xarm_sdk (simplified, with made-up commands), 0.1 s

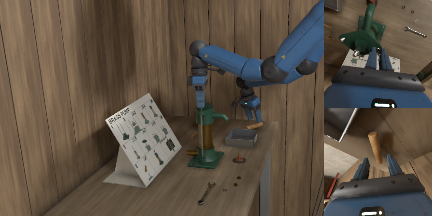R 462 -417 847, -20 -28 -94, 82 -57 0, 52. L 603 54 1050, 0 0 -100, -13 99 0, 14. Base. Camera 141 1584 1497, 37 -89 -27, -93 -37 -6
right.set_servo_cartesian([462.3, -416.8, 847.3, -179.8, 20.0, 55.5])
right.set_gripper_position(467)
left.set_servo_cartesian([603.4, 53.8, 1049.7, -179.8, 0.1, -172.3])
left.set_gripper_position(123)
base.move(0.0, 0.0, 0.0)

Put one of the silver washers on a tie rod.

right.set_servo_cartesian([462.4, -416.8, 847.2, -179.8, 20.0, 55.5])
left.set_servo_cartesian([603.3, 53.4, 1046.6, -179.8, 0.0, -172.3])
left.set_gripper_position(64)
base.move(0.0, 0.1, 0.0)
